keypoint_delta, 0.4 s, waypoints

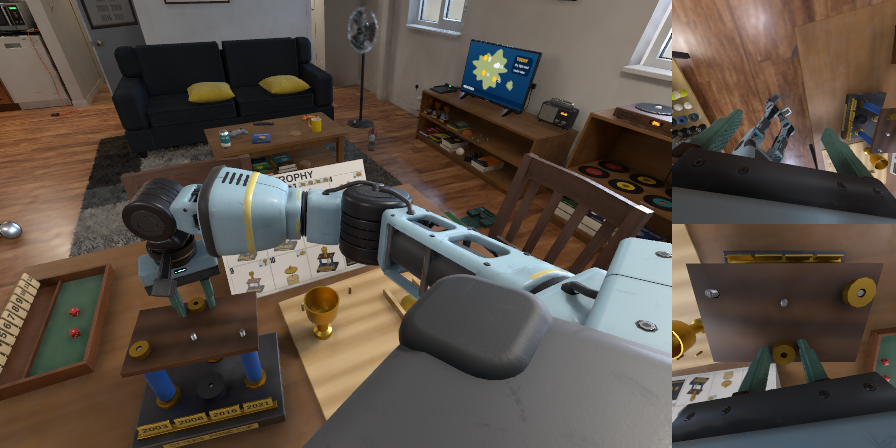R -253 470 387, 0 100 0, -90 0 -44, 39. L -351 216 -110, -1 100 -1, 7 1 100, 110. Base. Head -46 37. Camera 1415, 0 60 80, 100 0 0

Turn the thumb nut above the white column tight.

R500500500456500508545500492 L500500500 B500500500
